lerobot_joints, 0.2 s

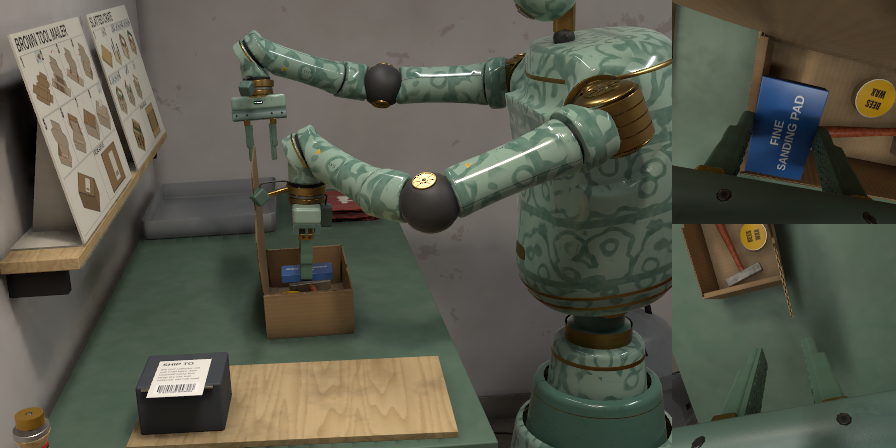R joints 94 26 -57 50 129 -137 -16, 629 -251 262, -2 21 -98, 100 1 -2, 34. L joints 77 13 -67 77 105 -124 99, 558 64 120, 7 1 -100, 0 -100 -1, 54. Torso joints 306. Base. Camera 570 1604 641, -4 -96 -28, -100 6 -5
{"right_j1.pos": 93.6, "right_j2.pos": 26.0, "right_j3.pos": -56.5, "right_j4.pos": 50.4, "right_j5.pos": 129.4, "right_j6.pos": -137.0, "right_j7.pos": -15.9, "right_grip.pos": 31, "left_j1.pos": 77.3, "left_j2.pos": 13.1, "left_j3.pos": -67.3, "left_j4.pos": 76.6, "left_j5.pos": 105.1, "left_j6.pos": -123.8, "left_j7.pos": 99.3, "left_grip.pos": 49, "t1.pos": 305.8, "forward.pos": 0.0, "left.pos": 0.0, "turn_left.pos": 0.0}

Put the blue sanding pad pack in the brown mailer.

{"right_j1.pos": 93.6, "right_j2.pos": 26.0, "right_j3.pos": -56.5, "right_j4.pos": 50.4, "right_j5.pos": 129.5, "right_j6.pos": -137.0, "right_j7.pos": -15.8, "right_grip.pos": 31, "left_j1.pos": 78.0, "left_j2.pos": 6.0, "left_j3.pos": -66.7, "left_j4.pos": 66.4, "left_j5.pos": 100.1, "left_j6.pos": -120.4, "left_j7.pos": 94.7, "left_grip.pos": 47, "t1.pos": 305.8, "forward.pos": 0.2, "left.pos": 0.2, "turn_left.pos": 0.0}
